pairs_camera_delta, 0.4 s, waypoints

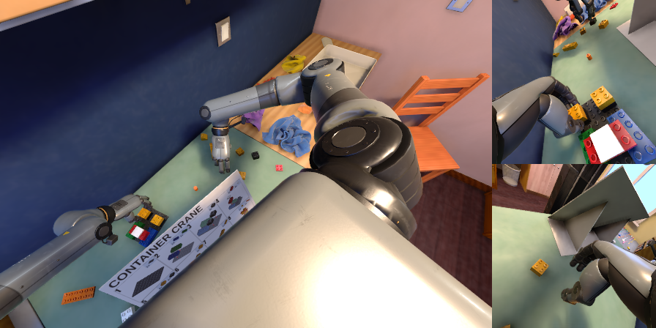R -83 -4 753, 0 51 86, -4 86 -51, 49, tips 17 14 124, 27 80 125, 6 80 125, -13 40 66. L -400 190 693, 1 51 86, -41 78 -47, 26, tips 17 -24 124, 25 -66 125, 6 -66 124, -14 -43 56. Base. Camera 737, 0 -51 -86

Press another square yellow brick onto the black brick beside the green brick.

R: position x=+0 y=+0 z=+0 thumb thumb_x=+0 thumb_y=+0 thumb_z=+0 index index_x=+0 index_y=+0 index_z=+0 middle middle_x=+0 middle_y=+0 middle_z=+0 ring ring_x=+0 ring_y=+0 ring_z=+0 | L: position x=+0 y=-2 z=-3 rotation rx=-0.1 ry=+0.0 rz=-0.1 grip=-15 thumb thumb_x=+4 thumb_y=-30 thumb_z=-10 index index_x=-1 index_y=+15 index_z=-5 middle middle_x=+0 middle_y=+13 middle_z=-5 ring ring_x=+0 ring_y=+0 ring_z=+0 | base forward=+0 left=+0 turn_left=+0.0
